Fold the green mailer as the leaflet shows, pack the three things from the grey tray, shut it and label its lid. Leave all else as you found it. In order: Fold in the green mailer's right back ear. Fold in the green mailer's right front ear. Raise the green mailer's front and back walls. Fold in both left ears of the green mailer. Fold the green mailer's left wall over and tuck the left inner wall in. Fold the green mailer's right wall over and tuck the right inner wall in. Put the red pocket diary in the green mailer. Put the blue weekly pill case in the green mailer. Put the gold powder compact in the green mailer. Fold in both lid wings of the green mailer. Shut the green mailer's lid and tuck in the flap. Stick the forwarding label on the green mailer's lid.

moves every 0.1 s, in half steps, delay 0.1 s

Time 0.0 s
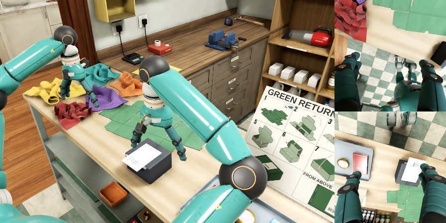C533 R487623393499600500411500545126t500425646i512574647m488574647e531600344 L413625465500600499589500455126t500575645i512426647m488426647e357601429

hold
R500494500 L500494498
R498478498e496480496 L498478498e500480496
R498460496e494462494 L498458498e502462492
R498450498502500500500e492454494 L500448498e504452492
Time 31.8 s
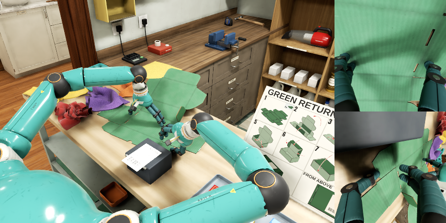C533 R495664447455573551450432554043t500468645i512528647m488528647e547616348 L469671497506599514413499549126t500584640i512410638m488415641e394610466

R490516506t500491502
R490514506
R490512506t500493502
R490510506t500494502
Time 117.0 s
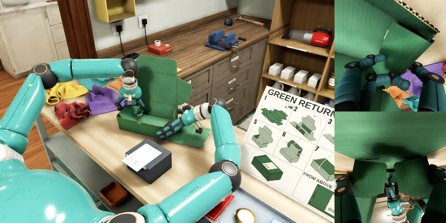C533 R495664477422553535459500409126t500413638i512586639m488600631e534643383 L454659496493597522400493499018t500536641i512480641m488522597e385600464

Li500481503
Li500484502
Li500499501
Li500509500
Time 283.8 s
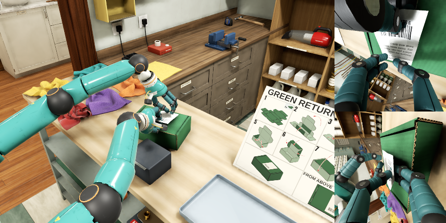C533 R486647460535550579476587456000t500496643i512509647m488509648e458616340 L495648477545589509419536546010t500514646i512487646m488488647e401615446

L500516500e488502508
L500510500
hold
hold
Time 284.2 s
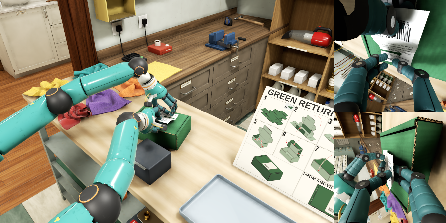C533 R486647461535550579476587456000t500496643i512509647m488509648e458617340 L495650478546588510419537546008t500512645i512487646m488488647e400616448

Rt500502499i500498499m500498499 L502510500
Rt500500501i500500501m500500501 L502514500t500503501
Rt500498500i500502500m500502500
R500502500t500497500i500503500m500503500 Lt500505502
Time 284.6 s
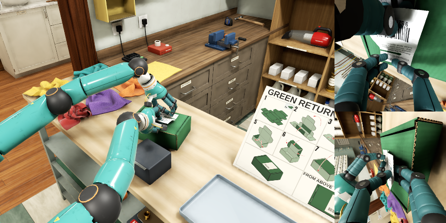C533 R486647460535550579476587456000t500495644i512509648m488510649e458616340 L495650478546588510419537546007t500511644i512487646m488488647e400616448

R496502492t500496499i500504499m500504499
R492502482t500493501i500507500m500507499 Lt500507503
R490502476t500493501i500505498m500505498
R490500470t500494501i500504498m500502498 Lt500509504
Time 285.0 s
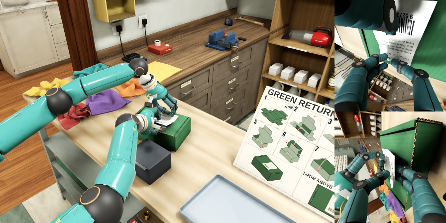C533 R485647458535550579476587456008t500490644i512514648m488515648e459616338 L495650477546588509419537546006t500510643i512487646m488488647e400616448

R496490454496500502500t500496501 Lt500510504
R508476438494500502500i500503499 Lt500511504
R530466436494500502500 Lt500511504
R550468444490500502500m500499501 Lt500511504
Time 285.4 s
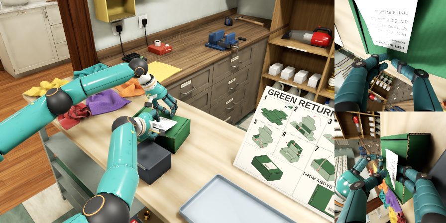C533 R485644448535552578476586454015t500485645i512517646m488516646e464611329 L495650477546588509419537546007t500511644i512487646m488488647e400616448

R560470448488500504500i500499500 Lt500512504
R564470448488500504500e512484464
R562470448490500502500i500499501e510484466 Lt500513505
R562468450490502502500i500499501 Lt500513505
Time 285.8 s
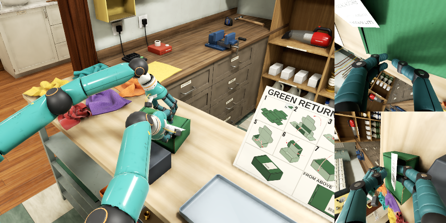C533 R497637436534558574474581448014t500485645i512516646m488515647e468607319 L496650477546588509419537546008t500512644i512487646m488488647e400616448

R562470450490502504500i500499501 Lt500513505
R558472454490500504500i500498500 Lt500514504
R538484472 Lt500514504
R514496490
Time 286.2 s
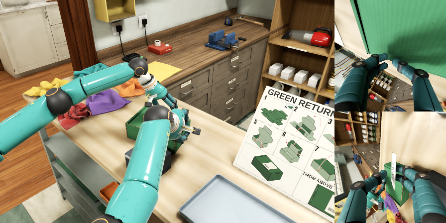C533 R509631425533564570472577443014t500485645i512515647m488515647e470606314 L496650477546588509419537546008t500513645i512487646m488488647e400616448

Lt500514504
hold
Lt500515504
hold
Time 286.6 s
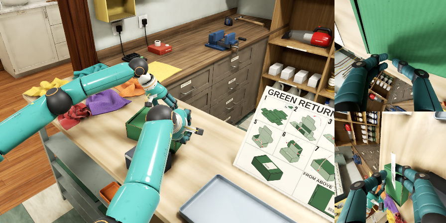C533 R510631424533564569472577442013t500485645i512515647m488515647e470606313 L496650477546588509419537546009t500513645i512487646m488488647e400616448

R500500504
R500500506 Lt500515504
hold
hold
hold
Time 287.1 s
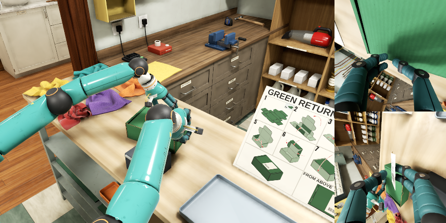C533 R510630425533564569472577442013t500485645i512515647m488515647e470606314 L496650477546588509419537546009t500513645i512487646m488488647e400616448

Rt500504501m500494500 L492488506
L486460504
Rt500505500m500494499 L474446498498502502500t500509502
Rt500506500m500494500 L460446490496504502500t500493498
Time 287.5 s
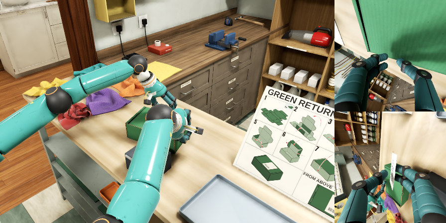C533 R510631425533564569472577442009t500487646i512515647m488511647e470606314 L494646477545589509419537546021t500525649i512487646m488488647e400614447

Rt500506500m500494500 L450452490496504502500t500488497
Rt500501500m500499500 L452458490496504502500t500489497
Rt500502498i500497499m500499498 L470474494
Rt500503498i500496499m500498498 L490492498
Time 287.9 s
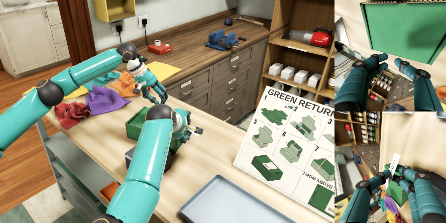C533 R510631425533564569472577442000t500493646i512515647m488506647e470606314 L485635475545589506420537547013t500517646i512487646m488488647e392610452

R502502500t500501499i500498499m500499499
Rt500502499i500497499m500498499
Rt500503499
Rm500497499
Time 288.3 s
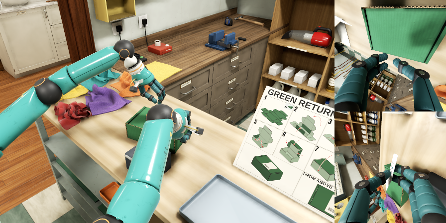C533 R510631425533564569472577442000t500493645i512512646m488506646e470606314 L484634475544590505420537547011t500515646i512487646m488488647e391609453

R500500498
hold
R500498498t500503499i500497500
Rt500504498m500497499
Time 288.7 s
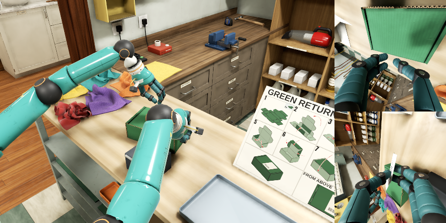C533 R510631425533564569472577442000t500494645i512512646m488506646e470606314 L484634475544590505420537547011t500515646i512487646m488488647e391609453

Ri500497499m500496499
hold
R488506512500500496500t500504498m500495498
R468514534504498488500t500505498
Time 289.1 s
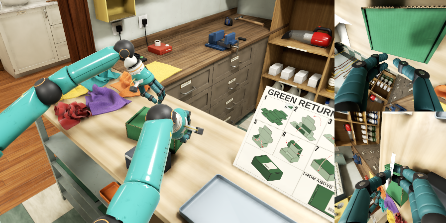C533 R510630425533564569472577442000t500494644i512511646m488505646e470606314 L484634475544590505420537547011t500515646i512487646m488488647e391609453

R450518550510496484500e492496518
R448520554510496484500i500497499e486492520
R448520554510496482500
R448522554510496482500
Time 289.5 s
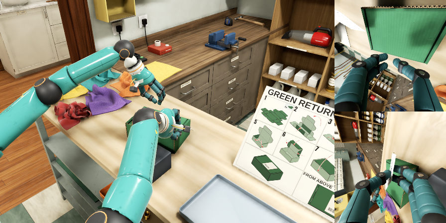C533 R501634434537557573481582446000t500494645i512511646m488505646e468605317 L484634475544590505420537547011t500515646i512487646m488488647e391609453

R448520554510496482500
R448520554510496482500m500495498
R448520554512496484500
R448520554512496484500
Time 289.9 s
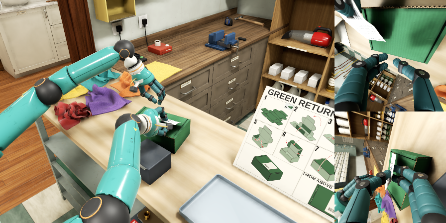C533 R490638446542546578494587452000t500494645i512511646m488505646e465607325 L484634475544590505420537547011t500515646i512487646m488488647e391609452

R458516542508496486500t500506498
R480508520
hold
Ri500496499m500494497
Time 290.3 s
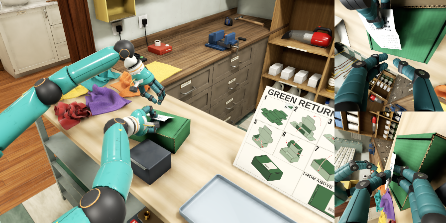C533 R482641454544538581503590456000t500494645i512511646m488505646e462611332 L484634475544590505420537547010t500515646i512487646m488488647e391609452

hold
hold
R508516516492518492500
R512530528484534486500
